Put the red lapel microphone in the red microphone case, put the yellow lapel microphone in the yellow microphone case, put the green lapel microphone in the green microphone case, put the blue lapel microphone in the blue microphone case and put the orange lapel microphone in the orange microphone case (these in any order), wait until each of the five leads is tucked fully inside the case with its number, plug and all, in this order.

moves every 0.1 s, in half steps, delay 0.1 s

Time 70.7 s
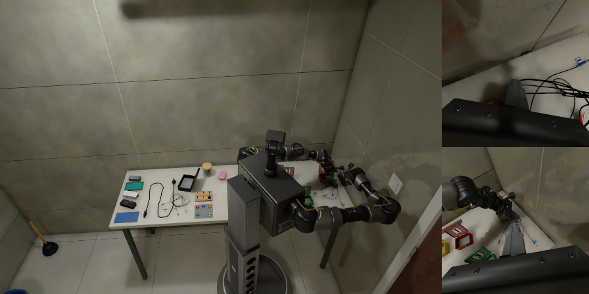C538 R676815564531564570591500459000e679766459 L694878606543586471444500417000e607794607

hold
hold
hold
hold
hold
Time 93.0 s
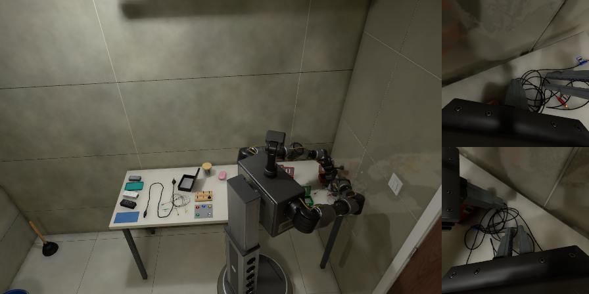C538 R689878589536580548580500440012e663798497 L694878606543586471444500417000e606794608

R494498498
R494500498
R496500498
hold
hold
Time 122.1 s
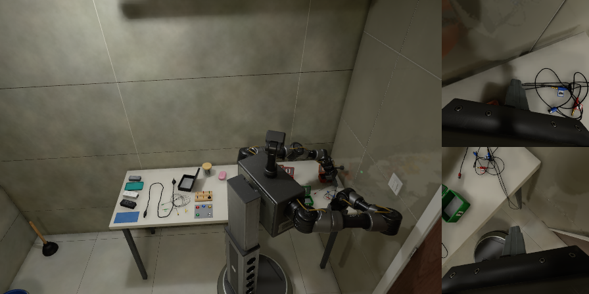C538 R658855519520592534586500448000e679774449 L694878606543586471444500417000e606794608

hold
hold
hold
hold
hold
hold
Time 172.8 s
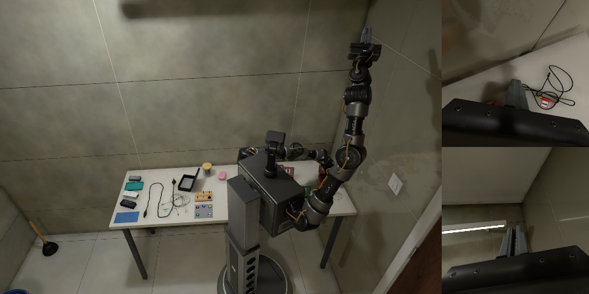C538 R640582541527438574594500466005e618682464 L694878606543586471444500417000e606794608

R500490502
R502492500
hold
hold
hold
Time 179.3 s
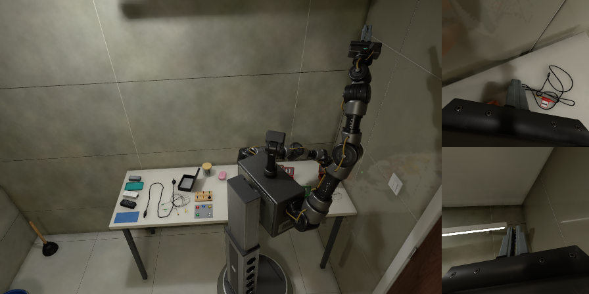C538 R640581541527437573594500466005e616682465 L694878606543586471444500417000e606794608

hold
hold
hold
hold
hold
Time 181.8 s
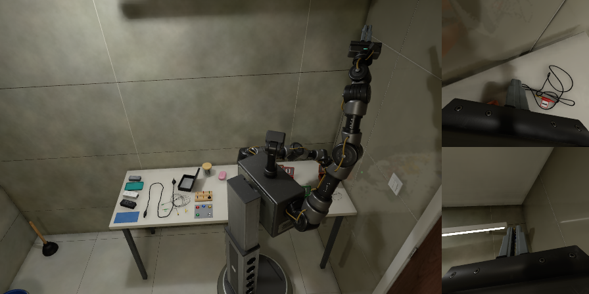C538 R640581541527437573594500466005e616682465 L694878606543586471444500417000e606794608

hold
hold
hold
hold
hold
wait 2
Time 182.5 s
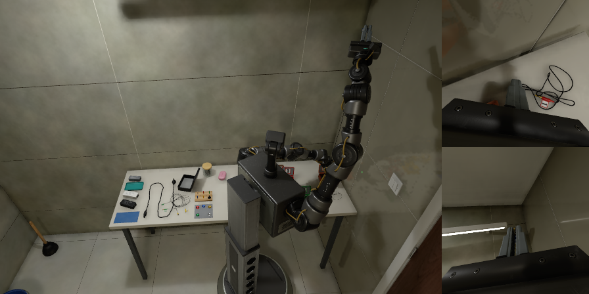C538 R640581541527437573594500466005e616682465 L694878606543586471444500417000e606794608

hold
L492500490
L485498481
L481496477
L481496475
L481498475
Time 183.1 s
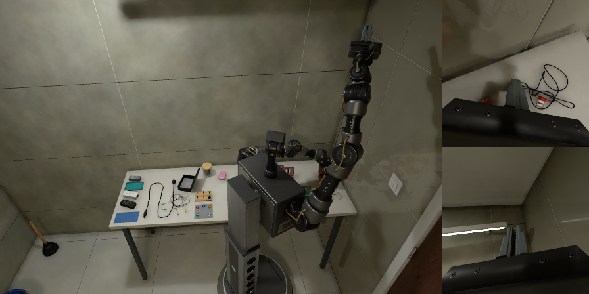C538 R640581541527437573594500466005e616682465 L691878602543586471444500417000e603791615

L483498477500500500520
L489498487
hold
hold
L500498500
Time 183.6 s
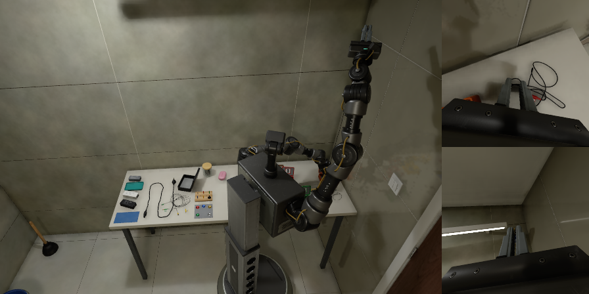C538 R640581541527437573594500466005e616682465 L688878598543586471445500417020e601790618

L498484500
L496466502
L494456502498494504500
L492456498498486508540
L491466488497472514540
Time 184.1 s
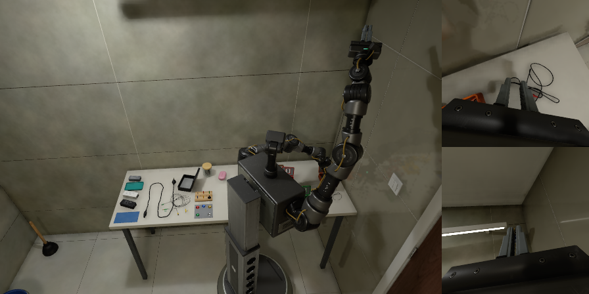C538 R640581541527437573594500466005e616682465 L687871599542586472447498415020e600785622

L491474480497456520540
L489486475497446524540
L489490473497442524540
L489494473499440522540
L491494472501440520527
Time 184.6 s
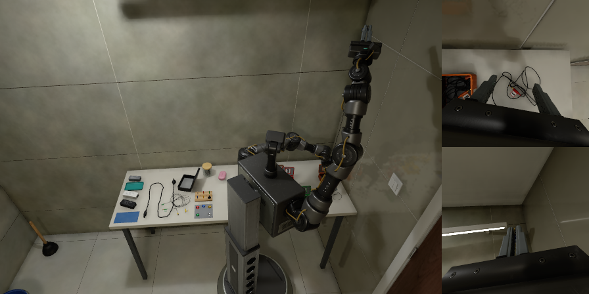C538 R640581541527437573594500466005e616682465 L685866593535593486489489401090e605781616

L491494472501440518500
L489494473503438516500
L489494473505436514500
L489496473506438510500
L491496474506440508500
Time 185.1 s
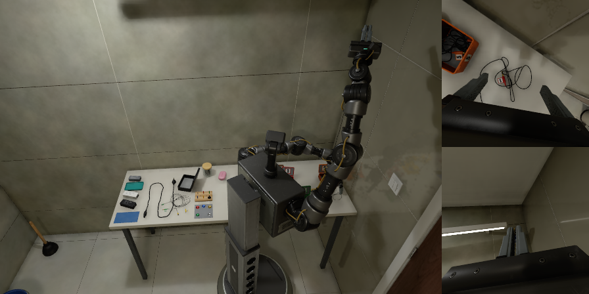C538 R640581541527437573594500466005e616682465 L682864586524597505545494411110e612781602

L491494474508440506500
L491494478508450504500
L491496484506464502500
L496498492504480502500
hold
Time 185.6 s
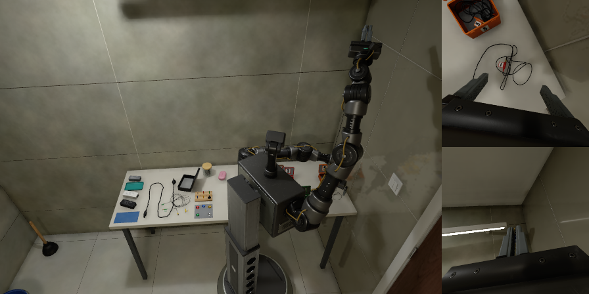C538 R640581540527437573594500466005e616682465 L680863581515597519578500438110e616782588

L500500500500498500500
hold
hold
hold
hold
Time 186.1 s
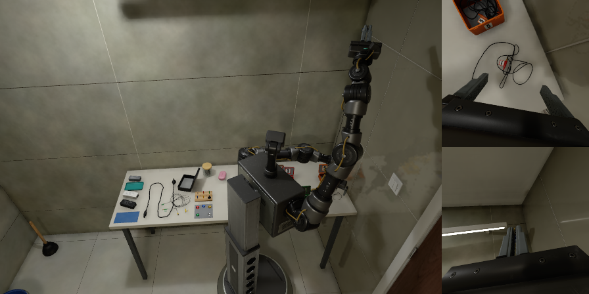C538 R640581541527437573594500466005e616682465 L680863581515597519579500439110e616782587

L508508508500520502500
L517514513502540506500
L523520519502554508500
L527524519502562508500
R500500498 L525530519502552506500
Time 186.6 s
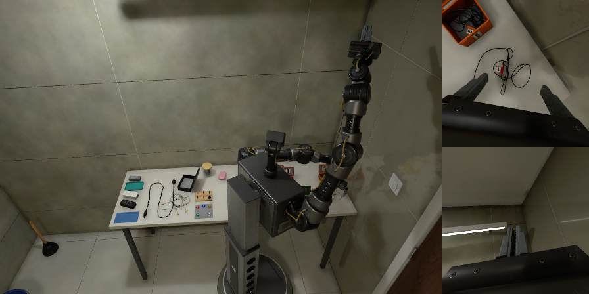C538 R640581541527437573594500466005e616682465 L684866584516597516558504419110e616783583

L521530513502538504500
L518530509502530502500
L516530507502522500500
L512532505502512500500
L504526504
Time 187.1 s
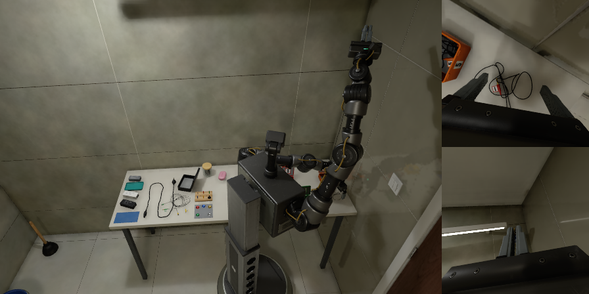C538 R640581540527437573594500466005e616682465 L688874586517598512531507405110e616791571

L502514502500502500500
L500504502500500500500
hold
hold
L500502500
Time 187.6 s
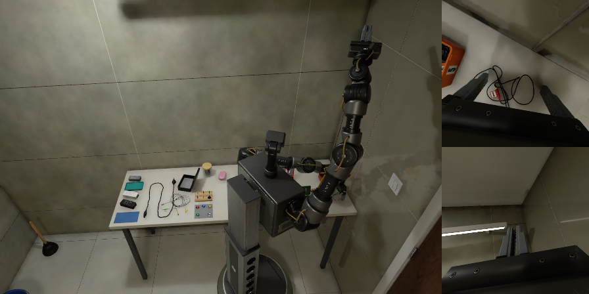C538 R640581541527437573594500466005e616682465 L689877587517598512529507405110e616792571

L500506500
L500508500e500498506
L500508500e500496508
L500500500e500500500
hold
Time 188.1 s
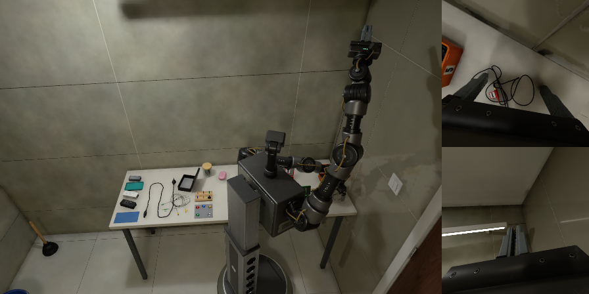C538 R640581541527437573594500466005e617682465 L689878587517598512529507405110e616792571

L500500500
hold
hold
hold
L500500502
L497500514e501490520
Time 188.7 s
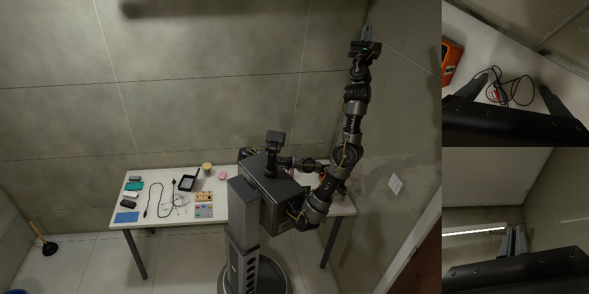C538 R640581541527437573594500466005e617682465 L689878587517598512529507405110e616792571

L491500526e502482538
L488500539e500480550
L488502539
L489506529494500498500
L493506514488502497500
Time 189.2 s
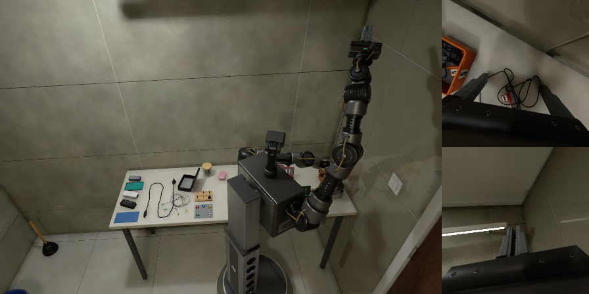C538 R640581541527437573594500466005e616682465 L687879594518598510529505405110e616788583

L498504508490502497500
hold
hold
hold
hold
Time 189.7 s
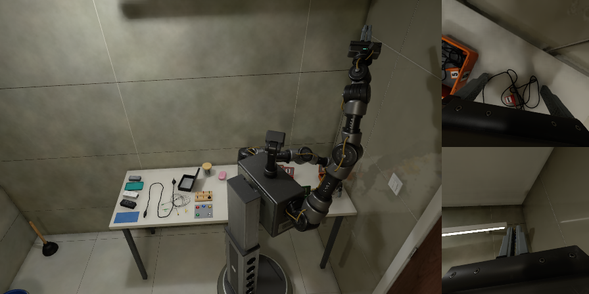C538 R640581540527437573594500466005e616682465 L686879595519598506529500404110e615787588

L500504500
L498506500
L500500500
hold
hold
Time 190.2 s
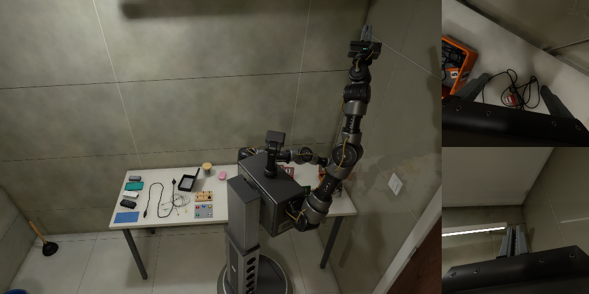C538 R640581541527437573594500466005e616682465 L686879595519598506528501404110e615787588

hold
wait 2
L500500500500500500460
L500500500498500500490
L500500500498500500490
L500502500500500500490
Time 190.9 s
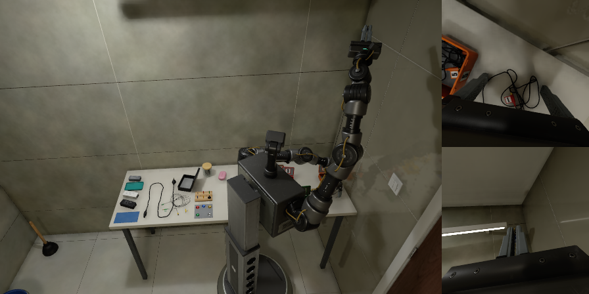C538 R640581541527437573594500466005e616682465 L686879595519598506529500404099e615787588

L500502500500500500490
L500500500500500500490
L500500498500500500490
L500502498500500500490
L500500500498500500490
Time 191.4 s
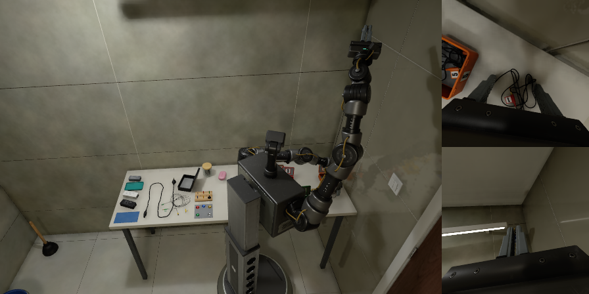C538 R640581541527437573594500466005e616682465 L686879595519598506529501404076e615787587

L500500500498500500490
L500500500500500500490
L500502500500500500490
L500502500500500500490
L500500500500500500490
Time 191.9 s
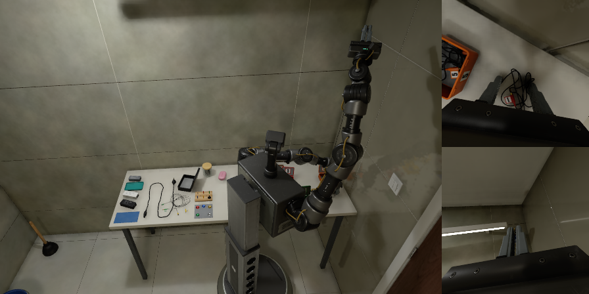C538 R640581541527437573594500466005e616682465 L686879595519598506529500404051e615788587

L500500498500500500490
L500502498500500500490
L500502500500500500490
L500500500500500498490
L500500500498500498490
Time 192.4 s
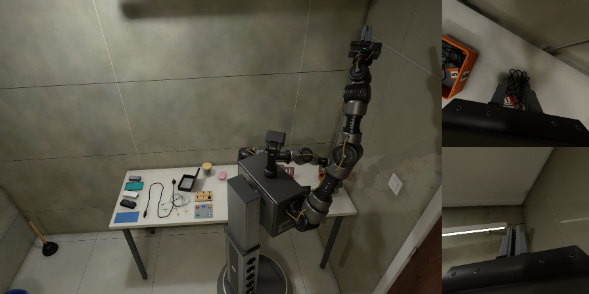C538 R640581541527437573594500466005e616682465 L686879595519598506529501404027e615787588

L500500500498500500490
L500502500500500500490
L500502500500500500492
L500500500500500500496
hold
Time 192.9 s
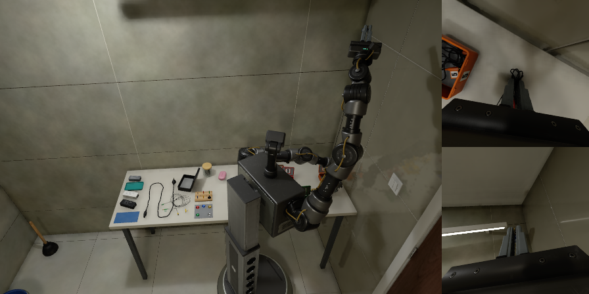C538 R640581541527437573594500466005e616682465 L686879595519598506529500404004e615787588

L500500500500500500497
hold
L500502500500500500505
hold
L500502500500500500497
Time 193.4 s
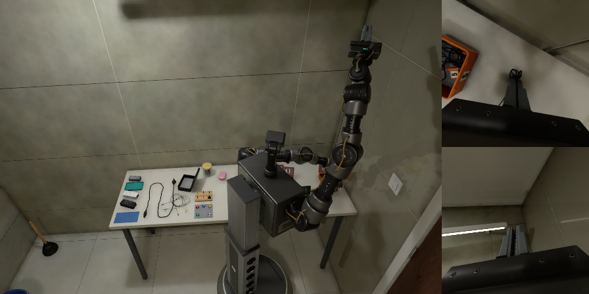C538 R640581541527437573594500466005e616682465 L686879595519598506529500404004e615787588

hold
hold
L500500500500500500505
hold
L500494500
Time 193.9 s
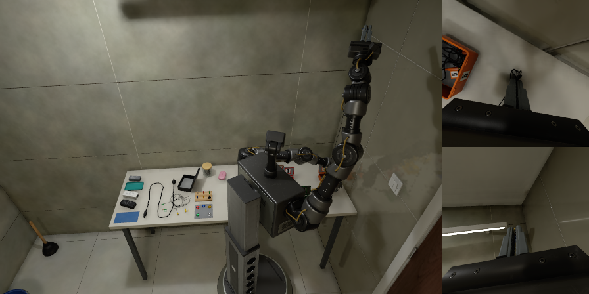C538 R640581541527437573594500466005e616682465 L686879595519598506529500404003e615787588

L500476500500500498497
L500458500
L500448500500500498505
L500448500500500498500
L500446500500500496497
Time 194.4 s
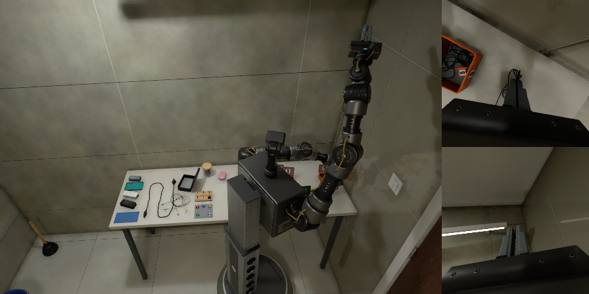C538 R640581541527437573594500466005e616682465 L686870595520598506529500404004e614778595

L500448500
L500448500500500498500
L498448500502500498505
L498448500
L498450500500500496500
